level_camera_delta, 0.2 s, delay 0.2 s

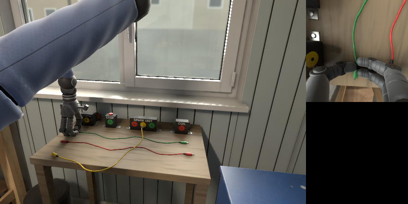R -380 466 826, -1 100 0, -14 0 -99, 1, tips 0 -13 157, 15 8 158, -15 12 159. Base. Camera 467, 1 34 94, 100 -2 0

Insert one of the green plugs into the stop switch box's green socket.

R502487500500500500499t500520487i500485492m500482491 B500500500
